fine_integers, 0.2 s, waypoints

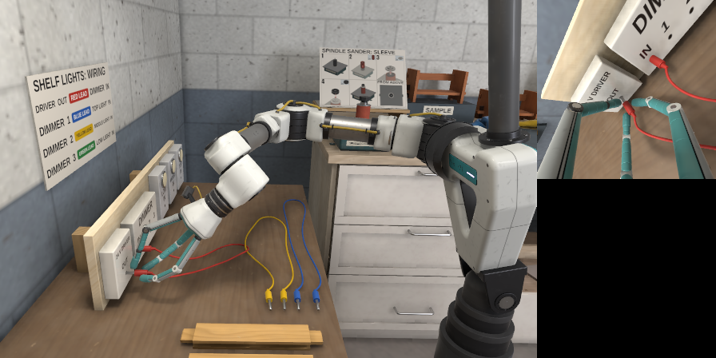R 786 51 58, 74 14 -66, -65 -12 -75, 23, tips 0 -18 200, 15 9 200, -15 9 200. Base. Camera 542 757 529, -2 -94 -35, -100 1 3
78630,5148,5824,-18464,15337,-6957,2290,0,-1789,19989,1548,889,19988,-1533,905,19982,0,0,0

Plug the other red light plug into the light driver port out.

78533,5091,5822,-18319,15355,-7066,2363,0,-1765,19986,1550,893,19986,-1534,923,19999,13,-7,-2
